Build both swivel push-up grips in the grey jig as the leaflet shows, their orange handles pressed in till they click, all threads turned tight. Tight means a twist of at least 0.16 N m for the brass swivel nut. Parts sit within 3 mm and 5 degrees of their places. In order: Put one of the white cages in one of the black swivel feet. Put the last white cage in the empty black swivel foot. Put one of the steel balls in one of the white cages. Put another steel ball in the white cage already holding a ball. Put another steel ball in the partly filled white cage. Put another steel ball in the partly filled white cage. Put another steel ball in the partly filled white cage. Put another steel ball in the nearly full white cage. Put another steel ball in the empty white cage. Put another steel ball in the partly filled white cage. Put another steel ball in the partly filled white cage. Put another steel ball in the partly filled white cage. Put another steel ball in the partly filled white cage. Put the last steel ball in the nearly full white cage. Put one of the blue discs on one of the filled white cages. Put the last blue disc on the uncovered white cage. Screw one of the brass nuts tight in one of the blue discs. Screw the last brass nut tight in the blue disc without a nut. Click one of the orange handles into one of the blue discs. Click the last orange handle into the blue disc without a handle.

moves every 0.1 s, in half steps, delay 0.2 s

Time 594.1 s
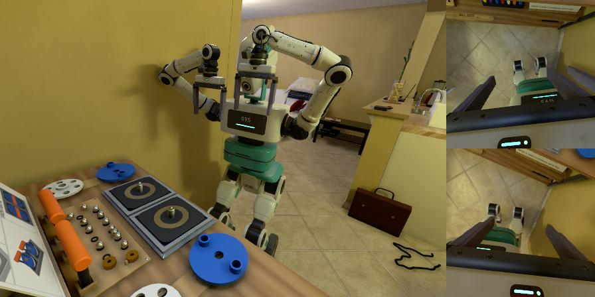C521 R486555488500600500413500549128e432515532 L531540456500600500413500550128e602496448

hold
R500496500 L500496500
R500486500e500486500 L500486500e500486500
R500472500e500470500 L500472500e500470500
R500460500e500460500 L500460500e500460500
R500450500e502456498 L500450500e498458502
R500450500e502456498 L500450500e498458502
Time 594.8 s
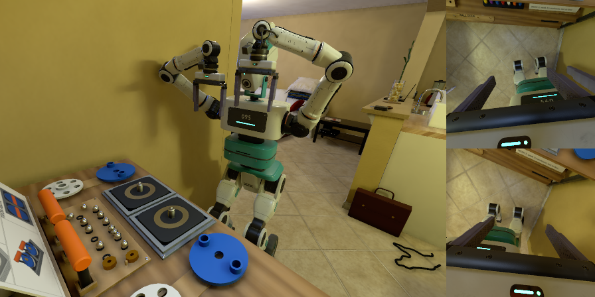C521 R486550488500600500413500549128e432512532 L531535456500600500413500550128e602493448

R500456500e500458500 L500456500e500458500
R500458500e500458500 L500458500e500458500
R500460500e500458500 L500460500e500458500
R500460500e500460500 L500460500e500458500
R500460500e500460500 L500460500e500460500
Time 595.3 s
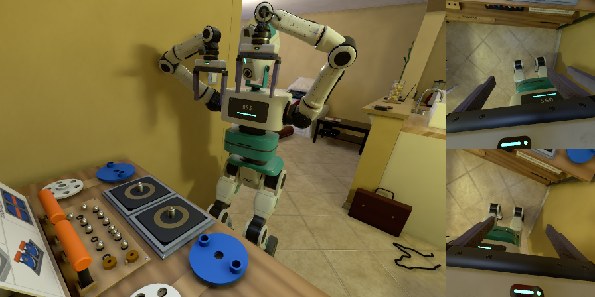C521 R486537488500600500413500549128e432500532 L531522456500600500413500550128e602481448

R500460500e500460500 L500460500e500460500
R500460500e500460500 L500460500e500460500
R500462500e500460500 L500462500e500460500
R500466500e498462502 L500466500e502462498
R500476500e496468502 L500476500e504466496
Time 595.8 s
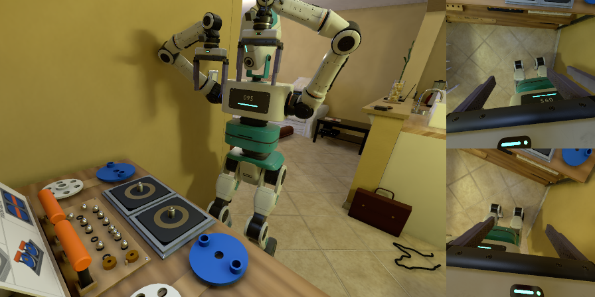C521 R486526488500600500413500549128e432489532 L531511456500600500413500550128e602470448

hold
hold
hold
hold
hold
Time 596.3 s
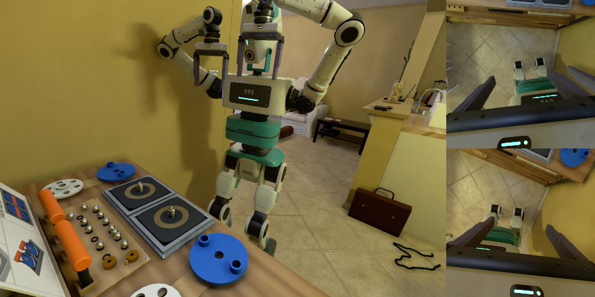C521 R486523488500600500413500549128e432482532 L531507456500600500413500550128e602464448

B500500503
B502500511
B504500523
B506500535
B508500546
B509501555
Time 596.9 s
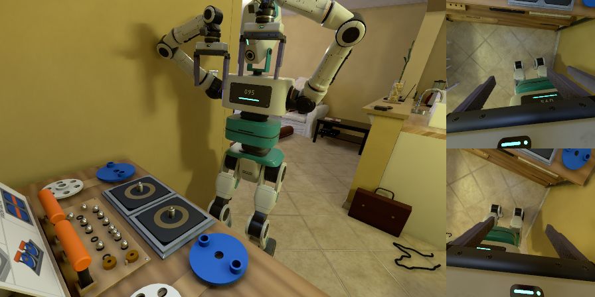C521 R487522485500600500411500546128e431482527 L533507455500600500412500547128e604464449

L502500498 B510501563
R502500498 B511501569
B512501574
B513501576
B513500577
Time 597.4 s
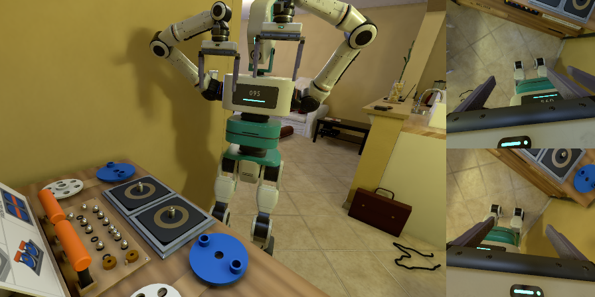C521 R497522468500600500403500526128e433482497 L548507448500600500404500526128e619464458

B512500575
B511501571
B511501565
B510501558
B508500550
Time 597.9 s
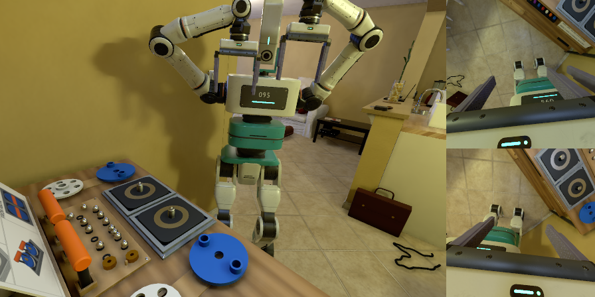C521 R514522449500600500400500498128e445482459 L569507445500600500400500498128e634464474

B506500539
L498498502 B504500528
B503500516
R498500500 L498500500 B503500504
B511500492
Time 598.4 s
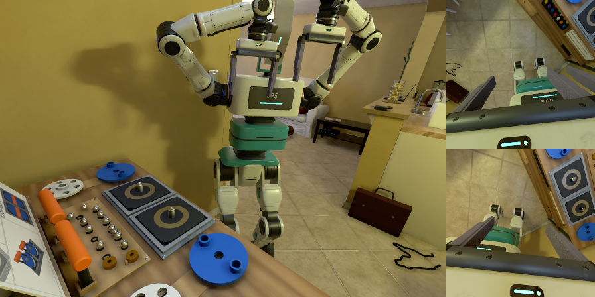C521 R527522440500600500402500480128e457482438 L582507446500600500402500481128e641464486

R498500500 B525500482
B539499474
B550499467
B557498462
R498500500 B559498460
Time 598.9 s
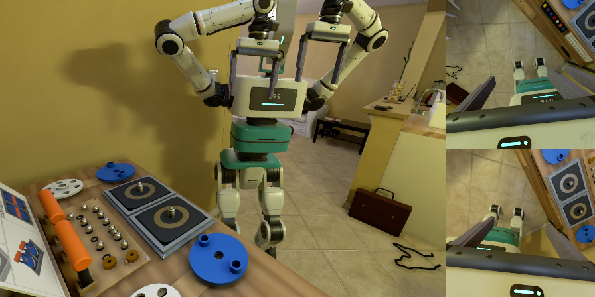C521 R526522432500600499401500484128e456482432 L581507435500600500401500485128e641464473

L498500498 B557498461
B552498465
B543499471
B530499479
R502498504 B516500489
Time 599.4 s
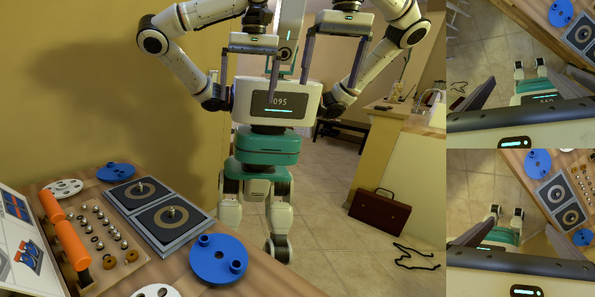C521 R518522405500600500400500499128e449482415 L573507400500600500400500499128e638464429

L501498506
hold
hold
L500500500
hold
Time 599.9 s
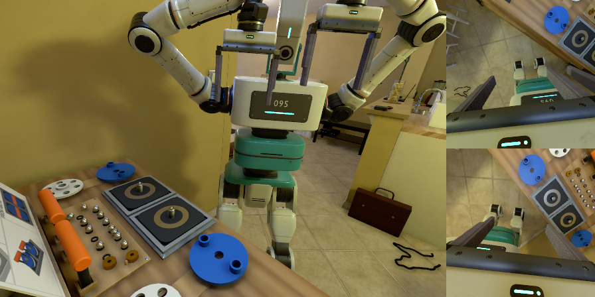C521 R515522398500600500400500503128e446482411 L570507391500600500400500503128e636464417

hold
hold
R490516481500502500500 L530500499
R481534459500508500500 L563500497
R474550443500520500500 L583500496
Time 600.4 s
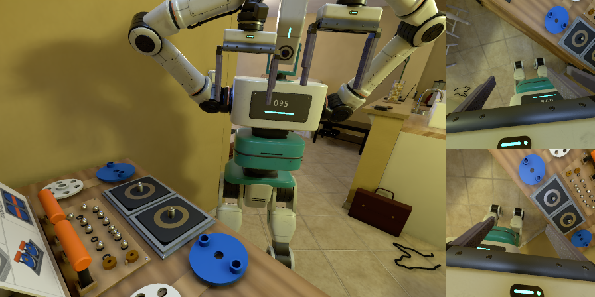C521 R515523398500600500400500503128e446482411 L571507391500600500400500503128e636464417

R468560432500530500460 L587500498e564526520
R462566425500536500460 L581500499e556524523
R461566423500540500460 L573500498
R461566423498540502500e482530496 L563500497
R463568423498538502460e487526494 L553500498
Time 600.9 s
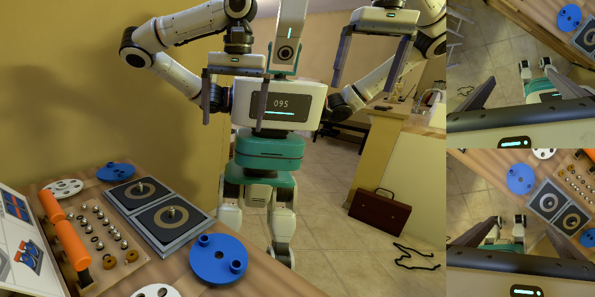C521 R507538380500600501404500527127e441492408 L592507390499600500400499503128e653470421

R463568423498538500461e491528491 L542500501
R461568421498540500500 L530500499
R461566421498540500500 L516500498
R463566421498540500500
R463566421498538502500 L500500500
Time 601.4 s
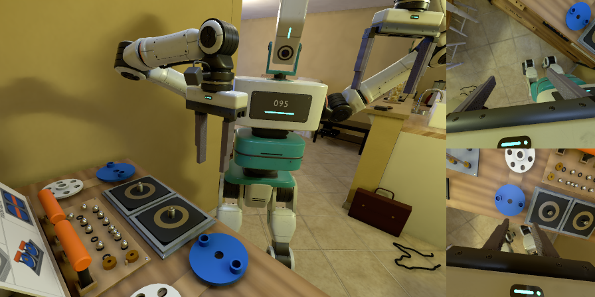C521 R496557359500600501420500560057e438500405 L604507390500600500400500503128e661476424

R463566421498538502500
R463566421498540500500
R463566421498540500500e519524474
R463566421498538500500e526524471
R463566421498538502500
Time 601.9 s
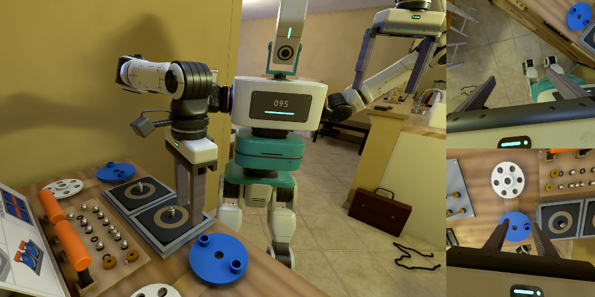C521 R486575338500600501448499585057e440509399 L604507390500600500400500503128e661476424

R465566423498538502500
R468562428496536500500
R475556441496532500500
R481550454496526502500
R490542469498520502500
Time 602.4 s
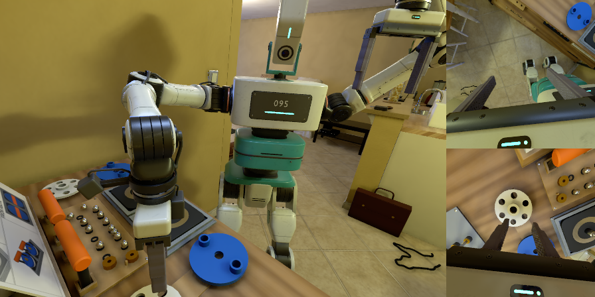C521 R476593318500600501480499598057e450518389 L604507390500600500400500503128e661476424

R496534483498516500500
R499520492
hold
hold
hold
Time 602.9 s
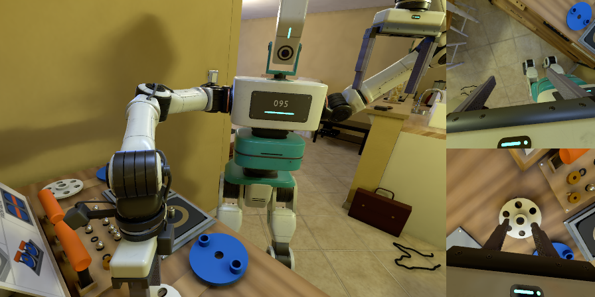C521 R473602313500600500494500600057e456524385 L604507390500600500400500503128e661476424

R500500500
hold
R500510500
R500530500
R498542500
R498542500
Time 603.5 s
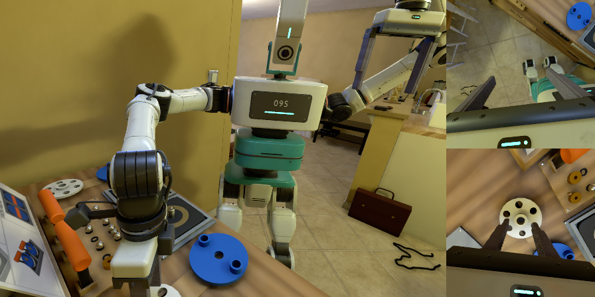C521 R474603313500600500494500600057e456525385 L604507390500600500400500503128e661476424

R500528500
hold
R500502500
R500500500500502500471
hold
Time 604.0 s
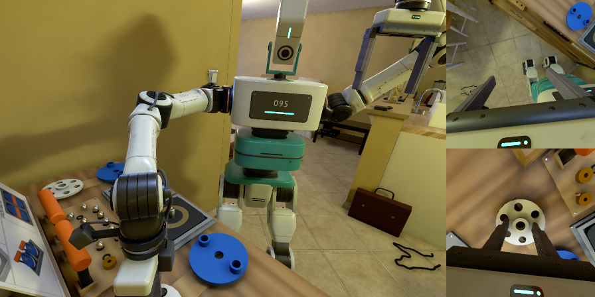C521 R473611313500600500494500600057e457529384 L604507390500600500400500503128e661476424

R500500500500500500500
hold
hold
hold
R500496500
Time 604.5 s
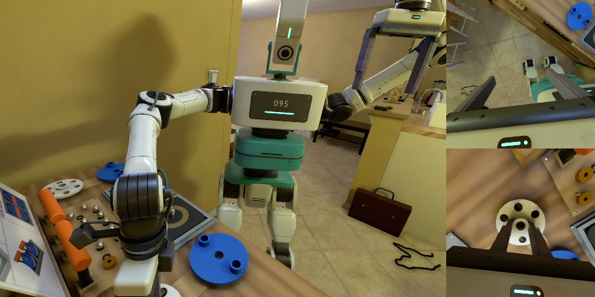C521 R473611313500600500494500600039e457529384 L604507390500600500400500503128e661476424

R500476500
R500452504
R500434520
R497430540
R494452570e434458547
R491480592e425470560
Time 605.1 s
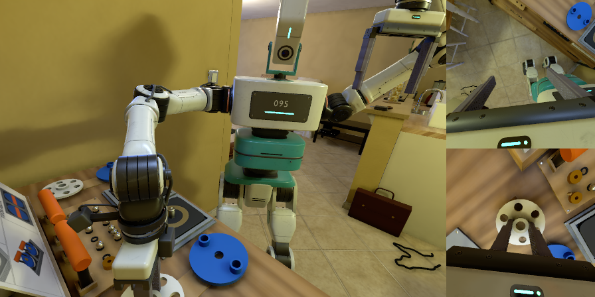C521 R473602314500600500494500600039e453524386 L604507390500600500400500503128e661476424

R490496602
R490500604
R492500604
R492500604
R490500602
